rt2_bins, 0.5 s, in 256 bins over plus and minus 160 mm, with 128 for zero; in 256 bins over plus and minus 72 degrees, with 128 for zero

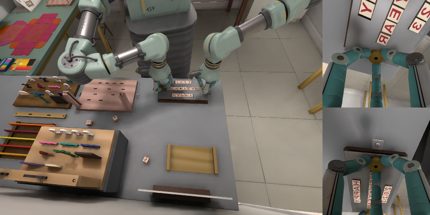R 341 -54 45, -1 0 -100, -79 62 1, 21, tips 0 -19 145, 16 8 146, -17 10 146. L 395 149 46, -1 0 -100, -80 -60 0, 22, tips 0 19 145, 17 -9 146, -16 -9 146. Base. Camera 794 -93 640, -49 3 -87, 17 98 -7

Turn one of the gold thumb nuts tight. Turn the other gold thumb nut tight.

0 128 127 128 128 128 37 244 128 128 128 128 128 128 128 128 128 128 128 128 128 128 37 243 128 128 128 128 128 128 128 128 128 128 128 128
